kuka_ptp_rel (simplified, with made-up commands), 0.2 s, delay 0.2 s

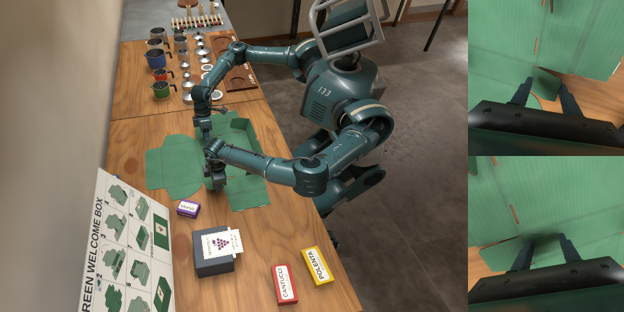R joints 87 31 -93 84 -84 75 -130, 520 -93 801, 0 23 -97, -3 97 23, 50. L joints 103 36 -111 88 108 -68 47, 516 152 822, 2 -19 -98, -2 98 -19, 52. Torso joints 263. Base. Camera 574 837 1685, -12 -67 -73, -98 20 -2

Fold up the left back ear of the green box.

R: PTP_REL {A1 -0.06, A2 0.04, A3 -0.03, A4 0.02, A5 -0.05, A6 -0.07, A7 0.00}
R: GRIP(49.7)
L: PTP_REL {A1 0.50, A2 -2.69, A3 0.13, A4 -1.01, A5 2.29, A6 1.64, A7 1.12}
L: GRIP(49.8)
